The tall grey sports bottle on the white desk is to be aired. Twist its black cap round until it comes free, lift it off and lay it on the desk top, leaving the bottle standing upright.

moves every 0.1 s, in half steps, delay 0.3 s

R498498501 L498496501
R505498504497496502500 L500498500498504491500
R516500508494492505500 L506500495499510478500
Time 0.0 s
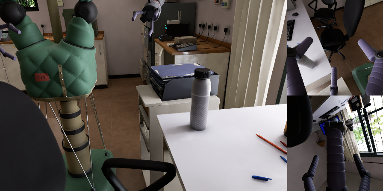C523 R385529428585537463534515593102e309433490 L502518484474543413407465511102e467422534

R533504513489484509500 L514502489498520458500
R549508518484480512500 L522504486498530441500
R563514520478472517500 L528506481496544422500
R577518524473466518500 L535508476496554410500
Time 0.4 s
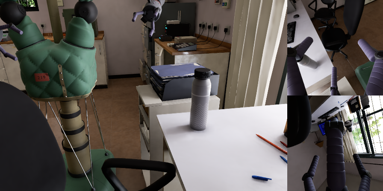C523 R386529428586537464532517593102e309433490 L503519483474544414406470513102e467422533

R590524529466460521500 L544510471497562401500
R603528532461456522500 L550512467498568398500
R612534537457452526500 L555514463497574401500
R616540539454450525500 L555516460498578406500
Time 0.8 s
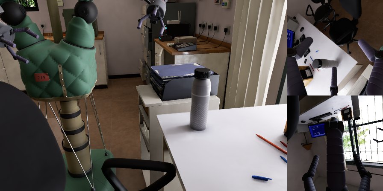C523 R399533432587542475510534594102e315434486 L509521479475555421412520542102e467421533

R616544539450448523500 L557518459501582409500
R616548539450448521500 L557518459500586412500
R613552539449448519500 L557516459503590415500
R613554539448448517500 L555518460503592419500
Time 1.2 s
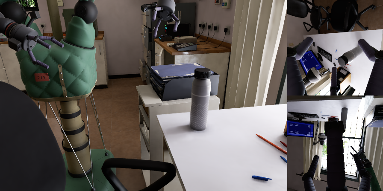C523 R420540438585551489476557579102e328437480 L519524472478569431467561572102e469423531

R610558539447450516500 L555520460504596424500
R609560537445450514500 L556520462505598428500
R609562537447452513500 L556522462506602432500
R608564536447452510500 L554524461507604437500
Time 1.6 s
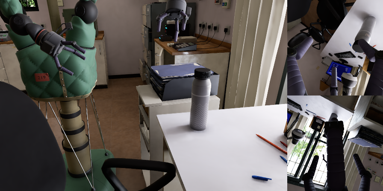C523 R442550445580559499447572544102e345444476 L530528464482581444543557570102e475426527

R607568534446454509500 L554528461509606440500
R604570531445454507500 L552528463510608444500
R604570531445454504500 L552530465512612450500
R602570528445456504500 L550534467514614456500
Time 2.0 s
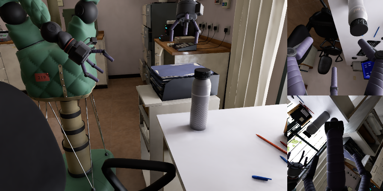C523 R460560450576565502435575506102e364453476 L540533457486589457590529531102e483432520

R599568524448458502500 L544538469515614461500
R593564519451462502500e574586524 L539540472516616465500
R582556515456468499500e566582520 L531538478517614469500
R574548511460472498500e553582523 L525538486519608475500
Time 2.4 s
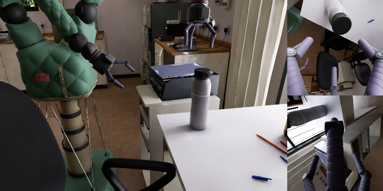C523 R482576456572569500438565457102e380468480 L551540449491596475589496455102e490440511

R565538506465478497500e543578523 L518532491517596479500
R555532503470480498500 L511530494515584486500
R544524501475486497500 L504526499513566490500
R536516498480490497500 L501520502511550494500
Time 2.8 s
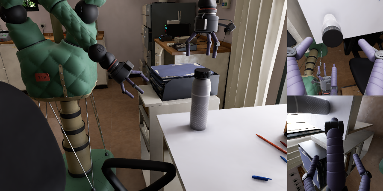C523 R498587459572569496450549429102e393483484 L557548445496599491537493407102e496450502

R523510500488494497500 L498512501508532497500
R510502500493496498500
L497498502
hold
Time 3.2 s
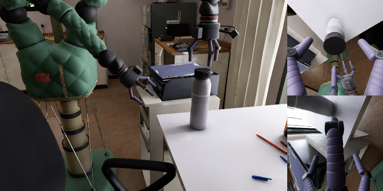C523 R506592459573568493457538418102e398493488 L559553445500600499496499400102e497454497

hold
R498496501
hold
hold
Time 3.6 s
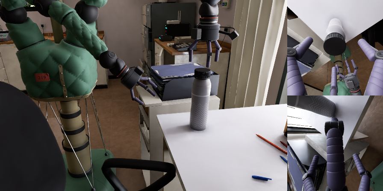C523 R507592459574567493458537417102e398495488 L559553444500600500492500400102e497455496

L495494504
hold
L495494504
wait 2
L495504504
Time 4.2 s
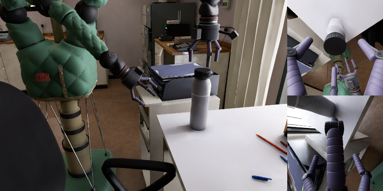C523 R507592459574567493458537417102e398495488 L559553445500600500493500400102e497455497

L494512505
L492522506
L494528505
L495530504
L497526502
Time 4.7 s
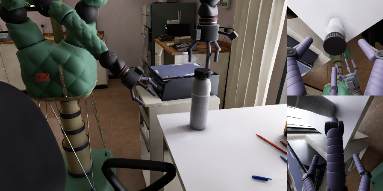C523 R507592459574567493458537417102e398495488 L558554445500600500493500400102e497455497

L497518502
L497512502
hold
hold
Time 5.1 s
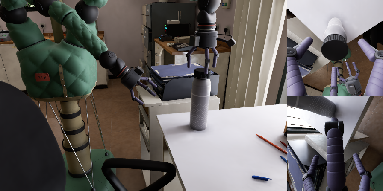C523 R507592459574567493458537417102e398495488 L558560445500600500493500400102e498457496

L498496501
L498496501500500500460
L498496501500500500460
L497496502500500500460
hold
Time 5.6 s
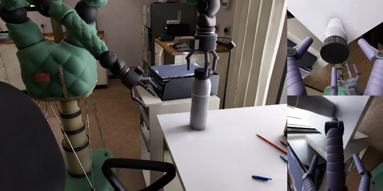C523 R507592459574567493458537417102e398495488 L558562445500600500493500400102e499458496

hold
L497496502499500498460
L498496501499500498474
hold
hold
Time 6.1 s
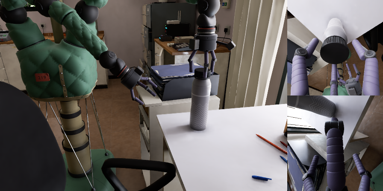C523 R507592459574567493458537417102e398495488 L558562445500600500493500400072e499458495

hold
hold
L497496502
hold
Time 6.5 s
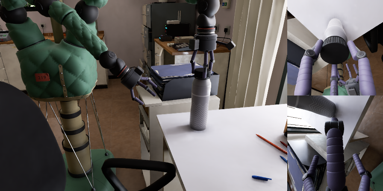C523 R507592459574567493458537417102e398495488 L558562445500600500493500400061e499458496

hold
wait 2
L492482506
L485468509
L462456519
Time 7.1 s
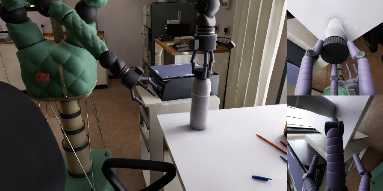C523 R507592459574567493458537417102e398495488 L558562445501600500493500400060e499458496

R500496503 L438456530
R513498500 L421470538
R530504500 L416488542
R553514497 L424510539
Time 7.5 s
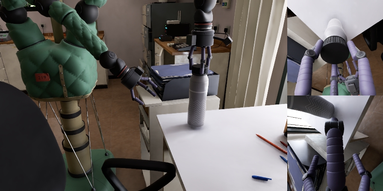C523 R507592459574567493458537417102e398495488 L555559447501600500493500400061e497454498

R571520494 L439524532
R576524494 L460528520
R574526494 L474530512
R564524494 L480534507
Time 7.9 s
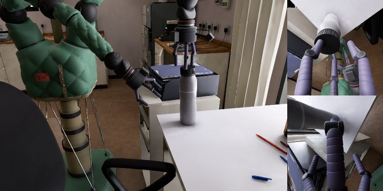C523 R514594458574567493458537417102e403498487 L539557454501600500493500400061e489444504

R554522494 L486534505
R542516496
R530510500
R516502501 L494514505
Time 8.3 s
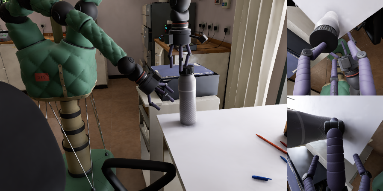C523 R527599457574567493458537417102e415505485 L536559455504600500493500400058e487442505

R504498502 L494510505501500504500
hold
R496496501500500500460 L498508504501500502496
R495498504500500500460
